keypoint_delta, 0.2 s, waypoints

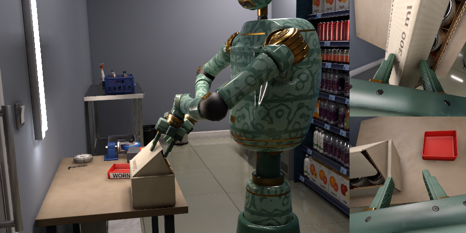R -45 431 1824, -74 66 -17, -22 0 98, 56. L -76 425 1601, -49 87 -7, 86 49 12, 49. Base. Camera 1417, -1 18 98, 100 4 0

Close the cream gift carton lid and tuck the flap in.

R478476547540528490525528499 L502506499503502501496497500 B500500500
